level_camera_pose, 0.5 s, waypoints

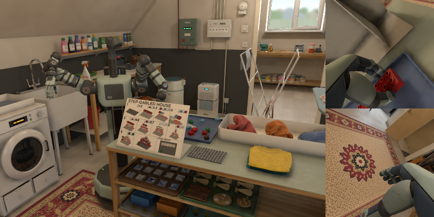R -709 410 1581, 0 100 0, 11 0 -99, 81, tips 13 -10 103, 18 89 104, 3 90 105, -11 90 102. L -63 649 1627, 0 100 1, 31 -1 95, 27, tips 12 -19 104, 20 -58 105, 5 -58 105, -8 -34 48. Base. Camera 701, -1 31 95, 100 2 0
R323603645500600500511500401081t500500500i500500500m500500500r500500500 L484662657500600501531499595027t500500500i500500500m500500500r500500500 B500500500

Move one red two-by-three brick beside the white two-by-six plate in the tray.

R323602645500600500511500401081 L513658662500600501532499595012t502481495i499510497m500508498r500499499
